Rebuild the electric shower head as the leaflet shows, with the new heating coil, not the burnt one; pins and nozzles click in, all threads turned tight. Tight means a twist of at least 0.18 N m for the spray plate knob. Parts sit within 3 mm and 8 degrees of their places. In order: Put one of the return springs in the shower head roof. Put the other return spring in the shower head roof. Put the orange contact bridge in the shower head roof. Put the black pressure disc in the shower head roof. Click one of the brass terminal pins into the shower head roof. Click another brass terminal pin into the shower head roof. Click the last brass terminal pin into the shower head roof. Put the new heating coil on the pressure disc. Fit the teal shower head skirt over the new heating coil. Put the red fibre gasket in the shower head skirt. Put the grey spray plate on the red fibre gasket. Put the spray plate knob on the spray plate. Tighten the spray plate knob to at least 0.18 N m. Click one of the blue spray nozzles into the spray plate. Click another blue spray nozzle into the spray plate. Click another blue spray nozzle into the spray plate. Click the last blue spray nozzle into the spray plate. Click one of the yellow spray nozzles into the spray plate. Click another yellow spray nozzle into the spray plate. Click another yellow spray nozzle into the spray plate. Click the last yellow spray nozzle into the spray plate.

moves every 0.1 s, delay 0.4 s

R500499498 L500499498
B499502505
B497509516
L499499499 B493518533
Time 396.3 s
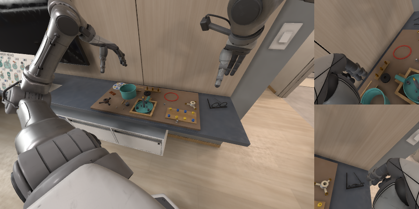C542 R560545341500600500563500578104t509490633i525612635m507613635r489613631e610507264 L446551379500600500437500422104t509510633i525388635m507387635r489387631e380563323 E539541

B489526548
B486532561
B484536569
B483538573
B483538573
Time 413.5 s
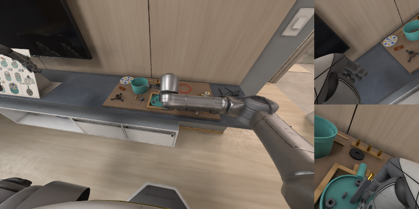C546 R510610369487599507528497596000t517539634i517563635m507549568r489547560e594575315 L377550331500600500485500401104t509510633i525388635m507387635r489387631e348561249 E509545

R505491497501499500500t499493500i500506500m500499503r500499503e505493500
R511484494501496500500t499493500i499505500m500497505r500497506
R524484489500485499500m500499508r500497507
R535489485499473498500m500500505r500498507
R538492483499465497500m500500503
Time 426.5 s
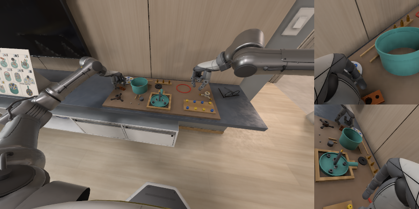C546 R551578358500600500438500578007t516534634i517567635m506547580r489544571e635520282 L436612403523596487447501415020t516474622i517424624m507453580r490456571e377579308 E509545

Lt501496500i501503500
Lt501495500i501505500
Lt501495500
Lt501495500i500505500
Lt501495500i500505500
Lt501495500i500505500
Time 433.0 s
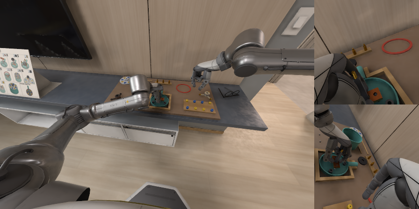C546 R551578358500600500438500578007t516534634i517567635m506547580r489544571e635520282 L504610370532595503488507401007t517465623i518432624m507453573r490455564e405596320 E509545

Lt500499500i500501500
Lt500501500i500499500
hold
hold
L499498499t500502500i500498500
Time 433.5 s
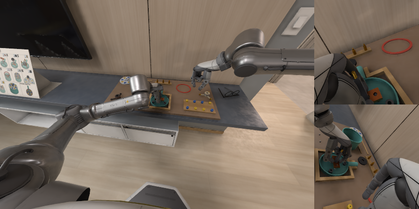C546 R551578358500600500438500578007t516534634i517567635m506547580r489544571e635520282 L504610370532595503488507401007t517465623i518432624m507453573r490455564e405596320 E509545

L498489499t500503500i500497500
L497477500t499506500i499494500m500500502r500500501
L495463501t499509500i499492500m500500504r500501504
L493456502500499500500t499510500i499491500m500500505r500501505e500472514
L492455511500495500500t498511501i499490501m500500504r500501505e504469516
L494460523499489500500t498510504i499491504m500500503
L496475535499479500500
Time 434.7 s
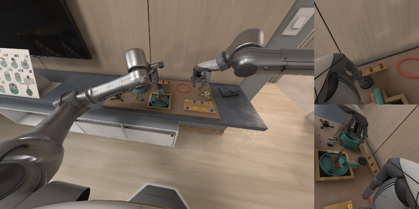C546 R551578358500600500438500578007t516534634i517567635m506547580r489544571e635520282 L501586381531595508509506401036t513485626i516413628m507453580r490456571e413581331 E509545

L502525533500465500500e549501506
L501532526499468500500e545507501
L500532514500476500500e532510498
L499526504501486500500
L499516499501494500500
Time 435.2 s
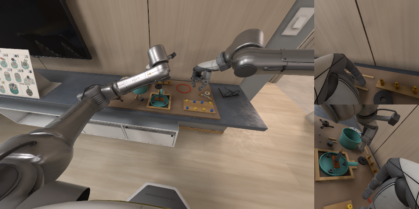C546 R551578358500600500438500578007t516534634i517567635m506547580r489544571e635520282 L501592401523595520562502422037t513486627i516413628m507453580r490456571e431580336 E509545

hold
hold
hold
L501510503
L503518506
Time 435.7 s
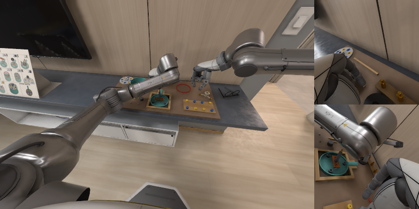C546 R551577358500600500438500578007t516534634i517567635m506547580r489544571e635520282 L501605408515596526585501448037t513486627i516413628m507453580r490456571e444583335 E509545

L502520504
L500513501
L498507499
L499502499
hold
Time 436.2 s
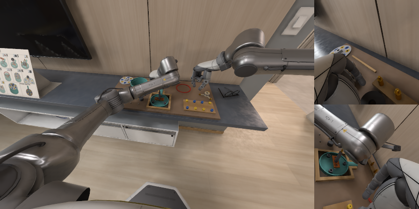C546 R551578358500600500438500578007t516534634i517567635m506547580r489544571e635520282 L502610410514596525586501448037t513486627i516413628m507453580r490456571e446586335 E509545

hold
Lt501496496i500503496
L499500499t501495495i500505495
Li500505496
Li501505499
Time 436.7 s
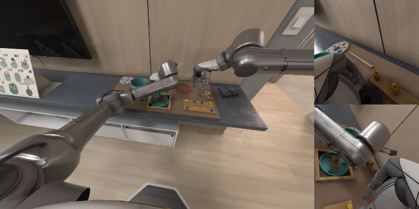C546 R551578358500600500438500578007t516534634i517567635m506547580r489544571e635520282 L502613410515596526586501448035t514484626i516414627m507453580r490456571e446587334 E509545

Lt500499500i501505500
Li500505500
Lt500497500i500505500
Lt500501500i501505500
Lt500498500i500502499
L499498499t500494500i500504498m500500498r500500498
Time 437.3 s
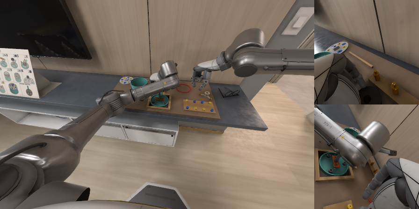C546 R551578358500600500438500578007t516534634i517567635m506547580r489544571e635520282 L502613410515595526586501448027t515481622i517422623m507453580r490456571e446587334 E509545

L499495499t501492499i501505498m500500496r500500497
L499492498t501492499i501507498r500500497
L499485491500503500500t500491499i501508498m500500497r500500497
L500480484500507500500t501491499m500500497r500500497e489495502
L499484486t500491498m500500497r500500497
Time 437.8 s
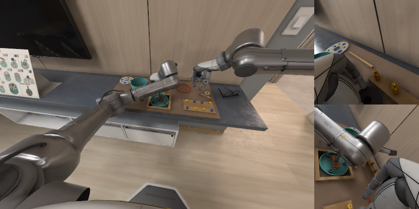C546 R551578358500600500438500578007t516534634i517567635m506547580r489544571e635520282 L502613410515596526586501448027t515481622i517423623m507453578r490456569e446587334 E509545

L499493493t500491498i501509497m500500497r500500497
Lt500492498m500500497r500499497
hold
L500497497500502500500t500492498m500500497r500499498
L500486483500511500500
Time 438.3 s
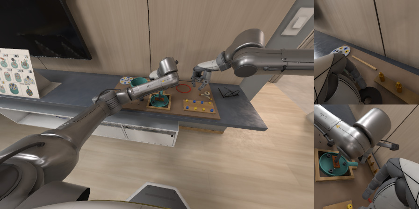C546 R551578358500600500438500578007t516534634i517567635m506547580r489544571e635520282 L502607406516595525582501443026t515480623i517423624m507453573r490456565e442586335 E509545

L500475468500521500500t500491498m500499498r499499498
L500468459500529500500e463497498
L500467458500532500500e458485500
L500468458499532500500e453469503
L501469457499532500500e455463502
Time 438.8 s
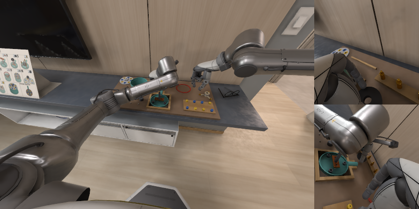C546 R551578358500600500438500578007t516534634i517567635m506547580r489544571e635520282 L502602399519596522573501432027t515480622i517423624m507453569r489455561e436586334 E509545

L501472458499529500500e463469499
L501478461499524500500e469473497
L501493473499516499500e478485496
L500508486498510499500
L500511496
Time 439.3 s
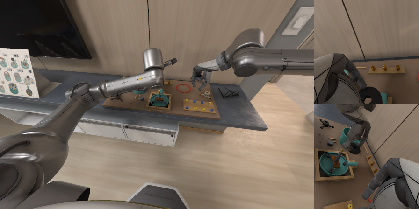C546 R551578358500600500438500578007t516534634i517567635m506547580r489544571e635520282 L503588380527596511532502405027t515480622i517423624m507452568r489454560e419576335 E509545

L500504499
hold
hold
hold
L498503499500500496500
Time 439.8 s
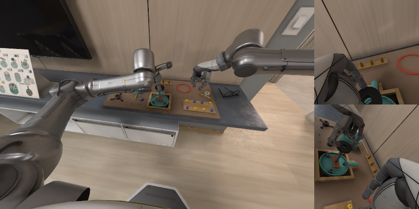C546 R551578358500600500438500578007t516534634i517567635m506547580r489544571e635520282 L504588371529596504512501401027t515480622i517423624m507452568r489454560e409571333 E509545

L498508499500500493500
L498512499500500494500
L499513499
L499516499
L500519499
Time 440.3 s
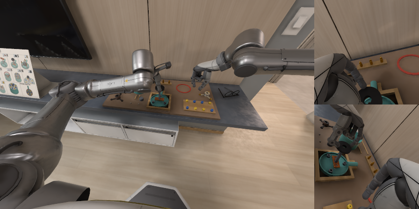C546 R551578358500600500438500578007t516534634i517567635m506547580r489544571e635520282 L504589370534594504512500401027t515480622i517423624m507452568r489454560e407574331 E509545

L500523499
L500525499
L499524499
L499518499e497509495
L499512499
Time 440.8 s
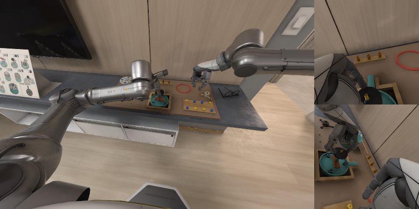C546 R551578358500600500438500578007t516534634i517567635m506547580r489544571e635520282 L504598370536593504512500401027t515480622i517423624m507452568r489454560e405580328 E509545

L500506499
L500503499
hold
hold
R493504513t499498500i499502500 Lt500493499i501507498r500499500
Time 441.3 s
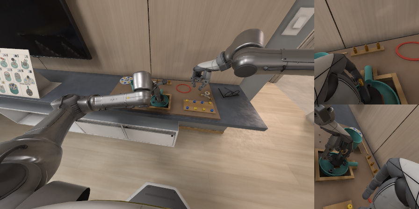C546 R551578358500600500438500578007t516534634i517567635m506547580r489544571e635520282 L504607370536593504512500401027t515480622i517423624m507452568r489454560e404585326 E509545

R487509528501499499500 Lt500498500i500502500
R481514540502498498500e475509535 Lt500501500i500499500r500501500
R479515545503498497500t500499500 Lr500501500
R477515548504498497500 Lt500502500i500498500
R477515549505497497500 L498497499t500502501
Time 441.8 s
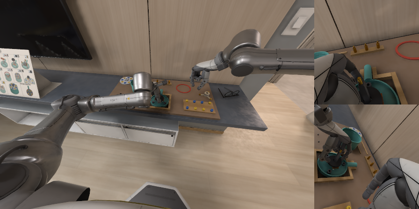C546 R548580364500600500438500578009t516533634i517568635m506547580r489544571e632521287 L504607371536593504512500401027t515480622i517423624m507452568r489454560e404585326 E509545

R477515549505497497500 L492489499t499503503i499497500
R478516548505497497500e460515532 L483480499500500502500t498505506i499492504m500501504r500501504
R478516548505498497500 L471473500500500505500t499503504m500500506r500501506
R478515548506498497500 L461469500499500508500t500501501m500500507r501501508
R478516546505498498500 L455467501499500511500t500499498m500500507r500501506
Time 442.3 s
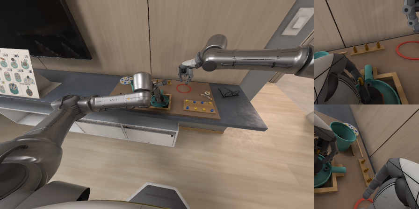C546 R537588388505600505434500575010t515532634i517569635m506547580r489544571e615528305 L503606370536593504512500401031t514483624i517420624m507452568r489455560e403584325 E509545

R480517543504498498500 L454467501499500513500m500501505r500501504e474459495
R485517533504499499500 L454467501498500514500t500500499m500500504r500500502
R491515522503499499500 L453467501498500514500r500500502
R497509510 L454468501498501513500
L457471501499501511500
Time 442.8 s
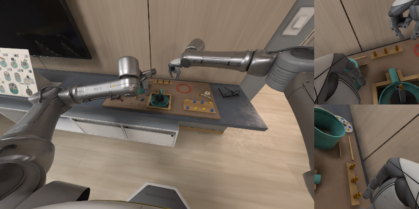C546 R526597412509599511431498572010t515532634i517569635m506547580r489544571e593536319 L483592371522598503512501401036t513485626i516413628m507453578r489457570e392569323 E509545

L466481500499500508500
L477492500499500505500
R501499499501500500500 L488499500
hold
hold
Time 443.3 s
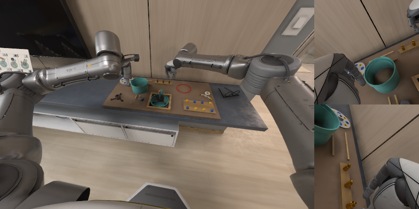C546 R524601419510599513430498572010t515532634i517569635m506547580r489544571e586541321 L461578371503600501511501401037t513486626i516413628m507453580r489457571e382555318 E509545

hold
hold
R500499499
L502499499
L503498498
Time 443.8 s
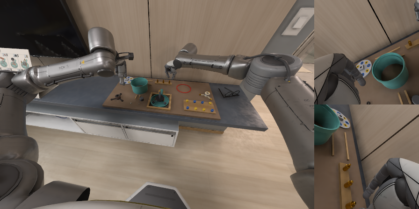C546 R524601419510599514430497572010t515532634i517569635m506547580r489544571e586541321 L456578371500600500511500401037t513486626i516413628m507453580r489457571e378552315 E509545

hold
hold
hold
R498509496
R496518493
R497521494i500501500
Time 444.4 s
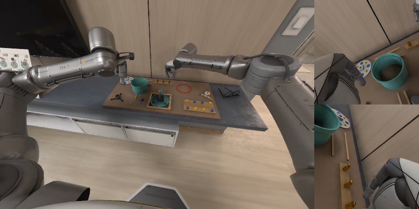C546 R524601419510599514430497572010t515532634i517569635m506547580r489544571e586541321 L457578371500600500511500401037t513486626i516413628m507453580r489457571e379552316 E509545

R499515497e496507501
R500508498e496505501
Re496501501 L500499499
hold
L501499499
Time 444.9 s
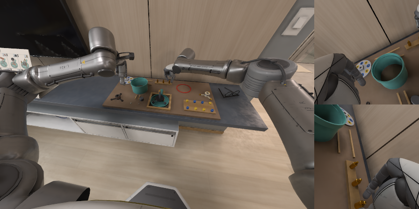C546 R523608417510599514430497572010t515532634i517569635m506547580r489544571e586544321 L457578371500600500511500401037t513486626i516413628m507453580r489457571e379552316 E509545

Rt500502500i499499500
Rt501505500i500496500
Ri500496500
Rt501504500i501495500
Rt501504500i501495500
Rt501504500i501495500
